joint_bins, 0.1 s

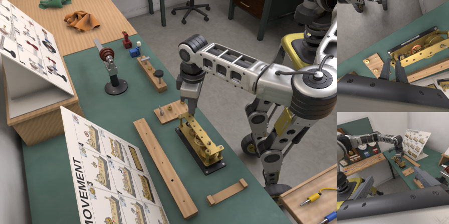R joints 46 44 -19 105 -60 83 -44, 411 -125 1195, -6 94 -35, 100 7 1, 110. L joints 71 53 -79 101 -102 88 -151, 446 254 947, 0 0 -100, 30 95 0, 15. Torso joints 475. Base. Camera 505 815 1536, 2 -68 -73, -100 4 -6

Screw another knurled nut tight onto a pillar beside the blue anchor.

128 128 128 128 128 128 128 255 128 128 128 128 128 128 128 0 128 128 128 128
